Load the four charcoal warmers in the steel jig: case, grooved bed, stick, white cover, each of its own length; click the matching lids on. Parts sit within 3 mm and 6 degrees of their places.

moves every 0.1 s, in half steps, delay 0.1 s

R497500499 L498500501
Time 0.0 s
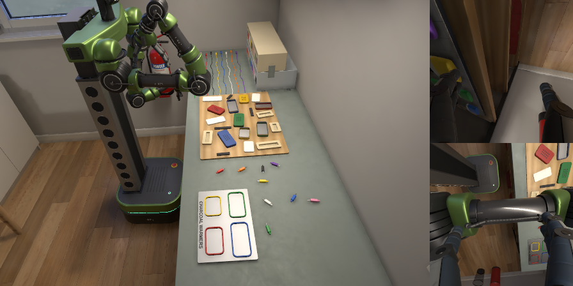C541 R424633535500600500600500498126t500425646i512574647m488574647e475656533 L435779698534588534406533508126t500575645i512426647m488426647e360737633

B500497505
B500489517
L499498498 B501479533
R498500495 B502469548
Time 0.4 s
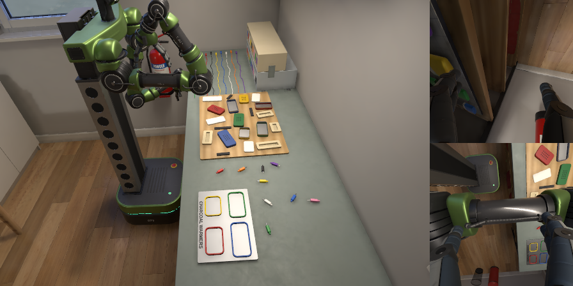C541 R427633534500600500600500503126t500425646i512574647m488574647e478657534 L429779698532588535406533503126t500575645i512426647m488426647e358737628

B502461559
B502456567
B503455570
B504457568
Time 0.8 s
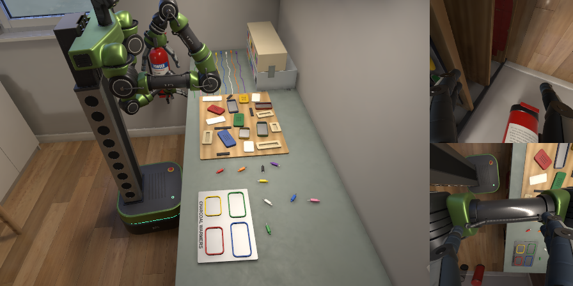C541 R438633529500600500598500522126t500425646i512574647m488574647e488657539 L410779690525588541407533485126t500575645i512426647m488426647e353737609

B503461561
B502468551
B501476538
B501487522
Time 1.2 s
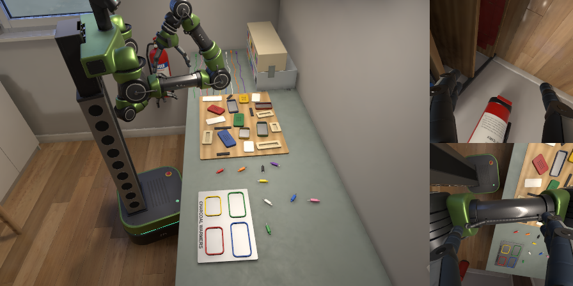C541 R448633527499600500593501536126t500425646i512574647m488574647e495657544 L396779683519588544410533472126t500575645i512426647m488426647e351737596

hold
hold
R496498504
hold
